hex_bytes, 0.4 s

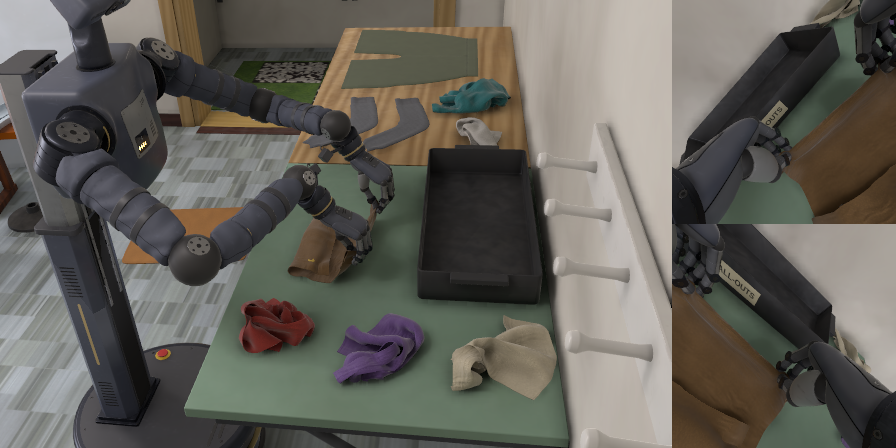R -20 955 1315, -1 100 0, 100 1 -9, 0, tips 19 54 118, 28 61 126, 5 55 124, -12 54 122, -27 56 109. L 39 954 1513, -2 100 1, -91 -2 42, 0, tips 18 -52 120, 24 -62 126, 4 -54 123, -13 -54 122, -28 -56 110. Base. Camera 1019, -3 55 83, 100 6 0

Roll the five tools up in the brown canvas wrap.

82E7386CA800800800FFF8008008007FD7F37FD7F97F27F88007F28007FF7F480082C8D76D4800800800FFF8008008008008008007FC8117FE80080E8007FF80C800800800800
